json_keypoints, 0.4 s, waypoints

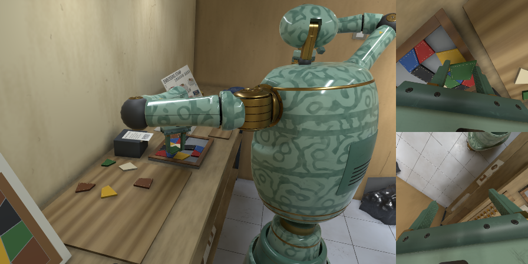R 307 -362 311, 0 0 -100, 0 100 0, 110. L 450 226 62, 0 0 -100, 21 98 0, 50. Base. Camera -384 827 585, 69 -60 -40, -64 -77 4
{"right": {"points": [307.1, -362.2, 430.7, 307.2, -427.4, 310.8, 307.1, -297.4, 310.6]}, "left": {"points": [450.4, 225.3, 181.6, 457.2, 260.1, 61.6, 442.5, 191.2, 61.5]}, "base": [0.0, 0.0, 0.000]}

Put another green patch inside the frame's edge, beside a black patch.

{"right": {"points": [307.1, -362.6, 430.6, 307.2, -427.5, 310.6, 307.1, -297.5, 310.6]}, "left": {"points": [518.6, 98.3, 178.5, 511.5, 131.4, 58.6, 525.9, 66.0, 58.4]}}
